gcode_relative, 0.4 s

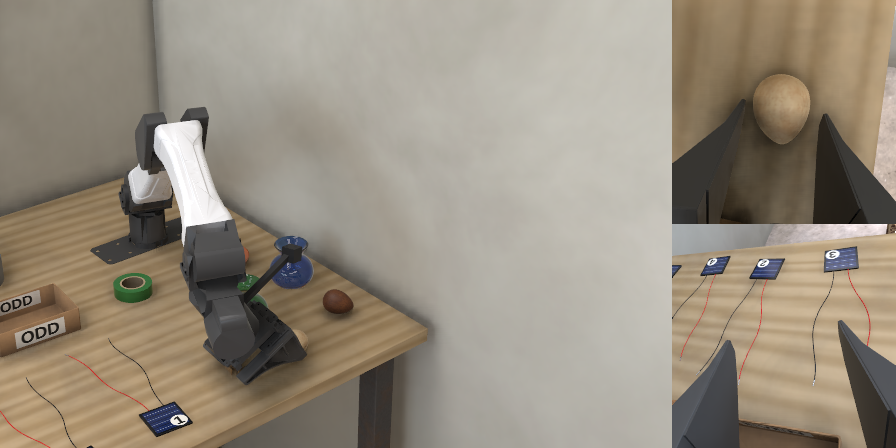R 273 -341 121, 87 32 -37, 32 -95 -7, 75. L 495 268 21, 3 51 -86, 100 -7 -1, 54. Camera 1570 -593 962, -66 58 -47, 66 75 1

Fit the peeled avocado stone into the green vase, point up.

T2 G91 G1 X-2.0 Y0.8 Z-5.2 A0.1 B0.4 C-0.2 S47.4
